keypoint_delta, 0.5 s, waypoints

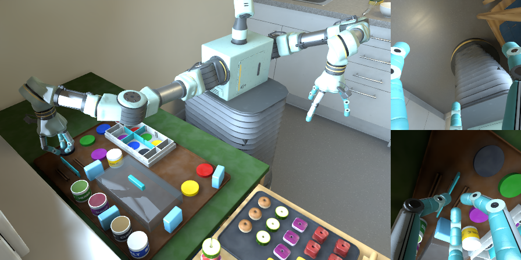R -487 681 740, 0 100 1, 69 -1 72, 18, tips 0 -17 147, 15 9 147, -15 9 147. L 443 601 843, 0 100 0, -77 0 -64, 142, tips 0 82 147, 71 -41 147, -71 -41 147. Base. Camera 1547, -1 63 77, 100 2 0

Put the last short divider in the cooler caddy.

R495552500498500492501500502t500500500i500500500m500500500 L500500500501500500501501500 B500500500
